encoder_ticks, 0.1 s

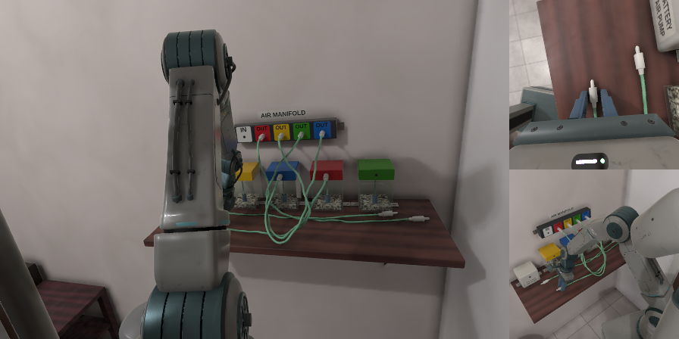R joints -32 30 6 110 28 36 -91, 423 355 16, -9 33 -94, 97 26 0, 25. Torso joints 451. Camera -108 -260 459, 73 59 -33, 59 -80 -12
1686,2391,2111,3304,2369,2452,1009,25,451

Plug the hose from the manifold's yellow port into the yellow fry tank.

1687,2394,2113,3306,2370,2446,1007,25,451
